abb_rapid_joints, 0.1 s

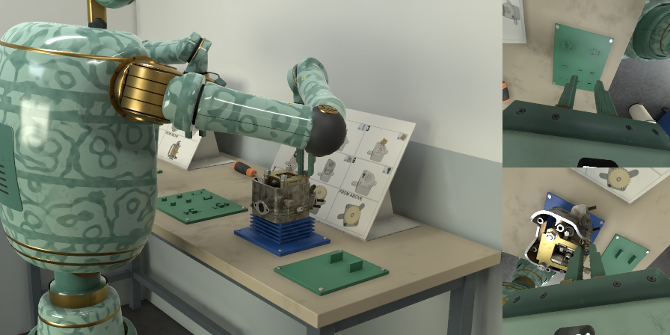R joints 80 39 -69 104 -147 127 157, 485 -181 175, 1 1 -100, 62 -79 0, 12. L joints 93 41 -80 123 133 -122 33, 394 149 212, 0 1 -100, -100 0 0, 30. Torso joints 317. Base. Camera -551 -1404 606, 57 78 -26, 81 -58 1
T_ROB_R: MoveAbsJ [80.1,38.7,-68.8,103.7,-147.1,127.5,157.4], vmax, fine, tool0;
T_ROB_R: g_MoveTo 12.2;
T_ROB_L: MoveAbsJ [93.3,41.1,-79.8,122.8,133.1,-122.1,33.5], vmax, fine, tool0;
T_ROB_L: g_MoveTo 30.0;
Set_torso [316.6];
Set_base [0.0,0.0,0.0];

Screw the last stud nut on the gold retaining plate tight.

T_ROB_R: MoveAbsJ [80.0,38.6,-68.8,103.6,-147.2,127.5,157.4], vmax, fine, tool0;
T_ROB_R: g_MoveTo 27.2;
Set_base [0.0,0.1,0.0];
